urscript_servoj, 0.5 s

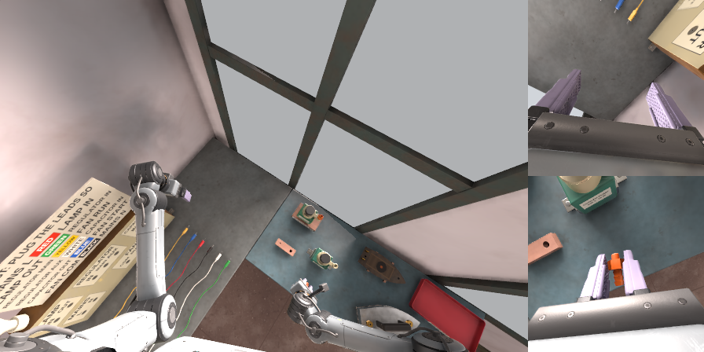R joints 8 30 -98 83 25 -65 -64, 150 -178 92, 27 -24 -93, -66 -75 0, 23. L joints -4 -1 20 104 2 -100 -21, 386 373 314, 0 0 -100, 0 100 0, 94. Torso joints 770. Base. Camera 215 9 1097, 36 6 -93, 16 -99 0
servoj([0.1349, 0.5313, -1.7121, 1.4461, 0.4448, -1.1404, -1.1153]) # right
rq_move(191) # right
servoj([-0.0694, -0.0196, 0.3406, 1.8116, 0.0308, -1.7399, -0.3713]) # left
rq_move(0) # left
set_torso([0.770])
set_base([0.000, 0.000, 0.0000])

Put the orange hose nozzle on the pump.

servoj([-0.1545, 0.7005, -0.8959, 1.6737, -0.5086, -0.9137, -0.4004]) # right
rq_move(208) # right
servoj([-0.0698, -0.0190, 0.3396, 1.8130, 0.0309, -1.7409, -0.3704]) # left
set_base([0.000, 0.000, 0.0001])
